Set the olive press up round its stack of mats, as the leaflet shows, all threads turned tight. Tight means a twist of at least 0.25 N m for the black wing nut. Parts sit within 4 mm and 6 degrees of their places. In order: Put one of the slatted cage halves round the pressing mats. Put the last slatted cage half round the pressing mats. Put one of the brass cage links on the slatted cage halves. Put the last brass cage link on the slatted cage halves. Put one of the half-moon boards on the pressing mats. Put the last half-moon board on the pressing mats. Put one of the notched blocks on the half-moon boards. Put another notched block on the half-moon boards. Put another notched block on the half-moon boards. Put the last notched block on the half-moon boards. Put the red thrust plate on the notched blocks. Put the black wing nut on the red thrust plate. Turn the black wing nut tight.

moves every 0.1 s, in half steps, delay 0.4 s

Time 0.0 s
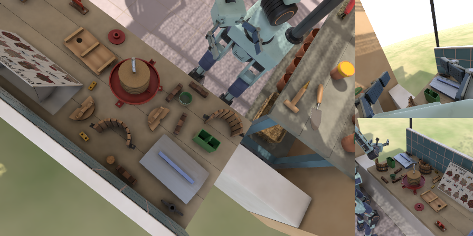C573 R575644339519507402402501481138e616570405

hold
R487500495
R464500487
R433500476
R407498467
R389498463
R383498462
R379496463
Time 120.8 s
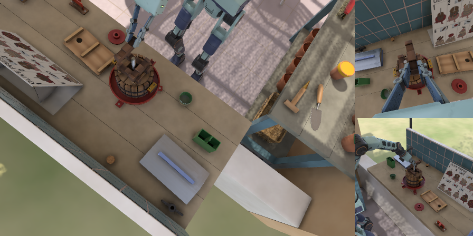C573 R489678368464580452420500561023e545580474

Re492504500
hold
hold
R500500500
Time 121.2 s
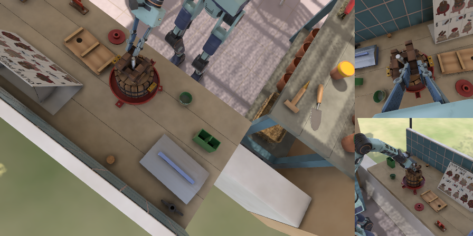C573 R490692368464580452420500560023e542583466

R500504500
R502506500498500502500
R504506499
R504506499500502502500
R502508500
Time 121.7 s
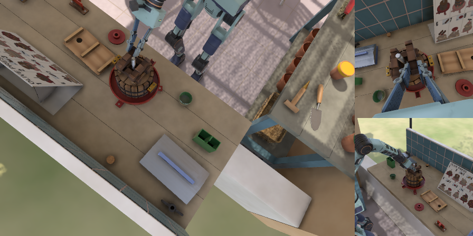C573 R490692368464580452420500560023e542583466

R500508500
R500508500
R500508500
R500508500
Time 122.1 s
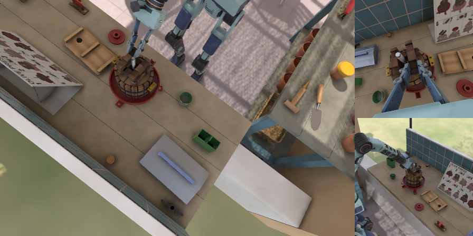C573 R490694368463579452420500560023e544582463

R500508500
R500508500
R500508500
R500500500
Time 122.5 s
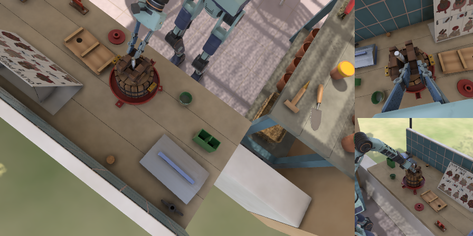C573 R490696368463579452420500561023e544583461

hold
hold
hold
hold
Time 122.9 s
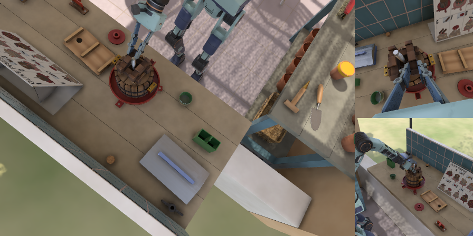C573 R490697368463579451420500561023e545583461

hold
R500500500500500500535
hold
hold
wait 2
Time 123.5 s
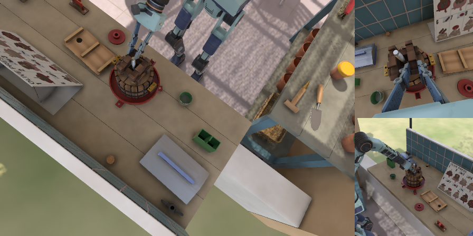C573 R490696368463579452420500561023e544583461

hold
R502494502
R509478514
R516464530
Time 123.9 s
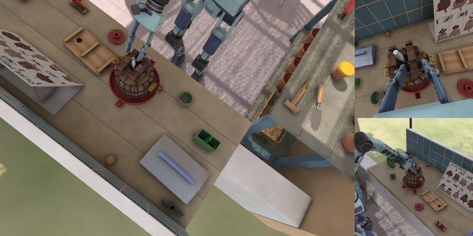C573 R490697368463579452420500561056e544583461

R516464552
R509480567500500502500
R498506579498498502500
R491528584
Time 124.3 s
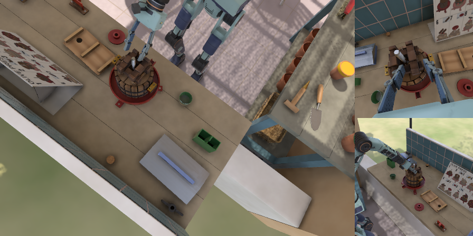C573 R492693370463579452420500561058e548580465

R480542588
R477544585498500502500
R470548588
R461552594499500504500
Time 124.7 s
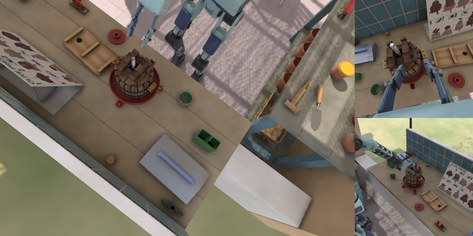C573 R493691385462578451420499560058e556575472

R453560601500500502500
R454566599498500502500
R455568593498500502500
R457574589
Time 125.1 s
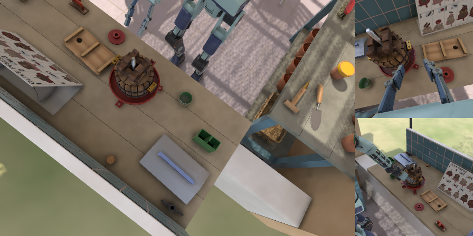C573 R488701404462577449420500560058e555576469

R461582580500502502500
R466582556
R471576533500500502500e430560512
R478558506e451548502
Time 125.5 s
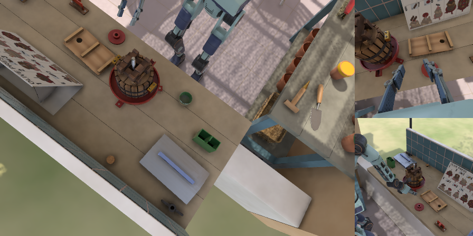C573 R478715425461576447419500559058e539584474

R487536493e471530492
R496514491e489512492
hold
hold
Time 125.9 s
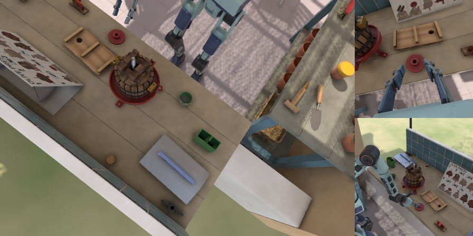C573 R471732435461575446419500559058e524597477

hold
R500500500
R499506496
R495520483
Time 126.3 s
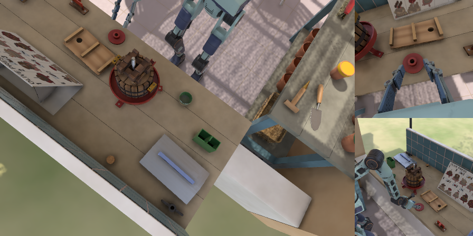C573 R470735434460575446419500559058e523599476

R492536470
R485546462
R482546466
R481538472
R486526479
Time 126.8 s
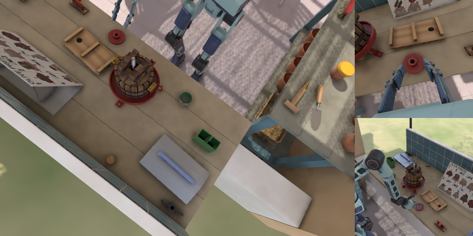C573 R470737433460575447419500559058e521600475

R494512491
hold
hold
hold
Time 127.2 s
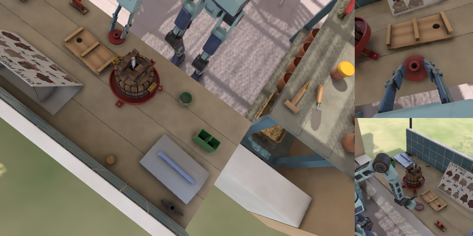C573 R466747425461575446419500559058e514610468

R500500500500500500464
hold
hold
hold
hold
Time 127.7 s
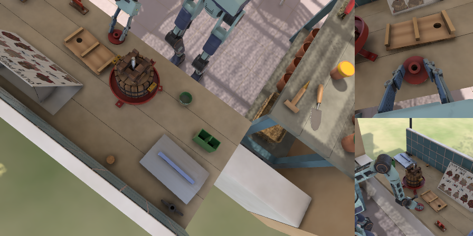C573 R466748424460575447419500559058e514611468

hold
hold
hold
R500490498
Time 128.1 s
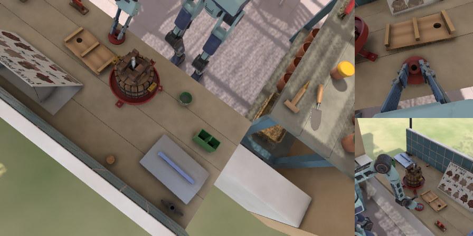C573 R465748424460575447420500559034e514611468

R501470496
R503440486
R511416467
R515402448
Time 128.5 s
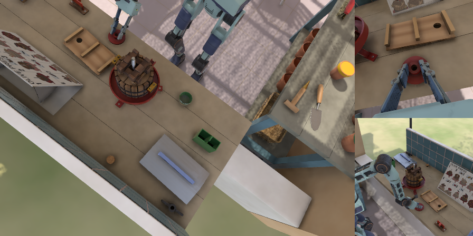C573 R466748424460575447420500559033e515610468

R518394432e570428496
R519394428e569436502
R521396427e569444504
R521398425e564452507
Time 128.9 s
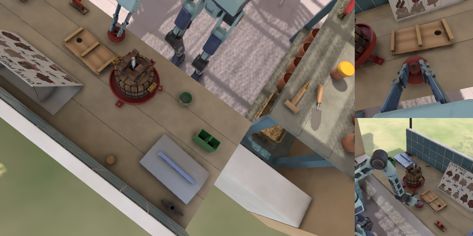C573 R467734419461575447420500559033e525597467

R521400425498502500500e557460511
R522400423498506500500e553466513
R522402421498510502500e547472508
R523404419498514502500e546478497
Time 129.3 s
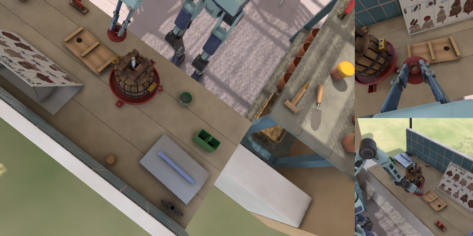C573 R471712404460575447420499559033e540584467

R527408416498518500500e544482482
R534414411498518500500
R539428408498516502500
R547448409498514502500
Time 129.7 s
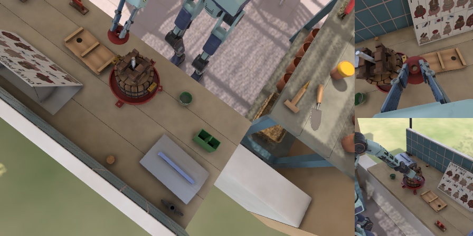C573 R475691387457575450423499564033e550578468

R552480425498512502500
R546506444498510500500
R531522466
R515522485
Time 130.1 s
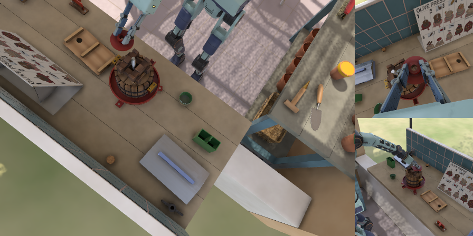C573 R483675367451575456433499574033e558576460

R506514499
R502502502
hold
R500498500
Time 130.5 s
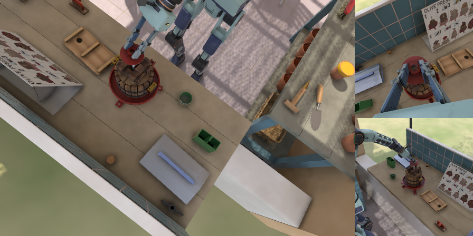C573 R491676356448575459437499578033e559578452

hold
R498502500500500502500
R498506500
R500510500
R500508500
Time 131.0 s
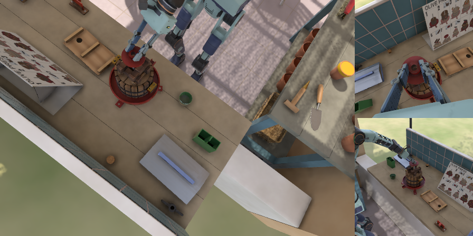C573 R491678356448575458437500578033e559578452

R500508502
R502508502
R502510500
R502510500502502500500
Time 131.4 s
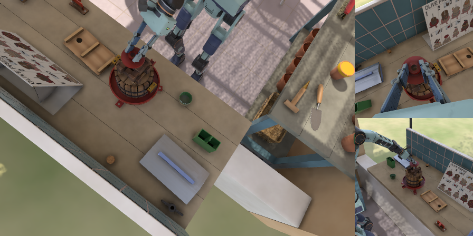C573 R491679356448574458437499578033e559578451

R500510500
R500508502
R500508502
R502508500
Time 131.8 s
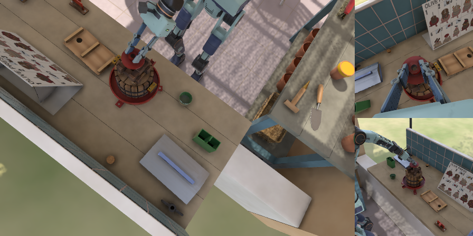C573 R491682356448574458437499578033e558579450

R502508500
R500508502
R500508502
R500508500
